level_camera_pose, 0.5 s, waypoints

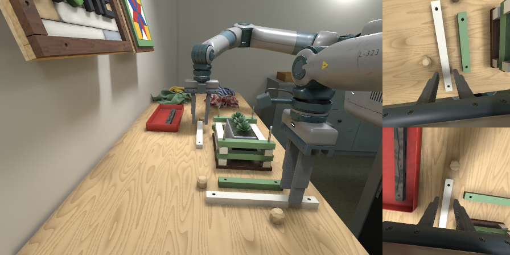R 44 287 839, 0 100 0, 100 0 -5, 40. L 225 288 390, 0 100 0, 4 0 100, 40. Base. Camera 1127, 1 35 94, 100 -3 0
R511572460500600500600500495040 L556572348500600500504500600040 B500500500

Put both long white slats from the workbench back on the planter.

R511578460500600500600500495040 L556578347500600500504500600040
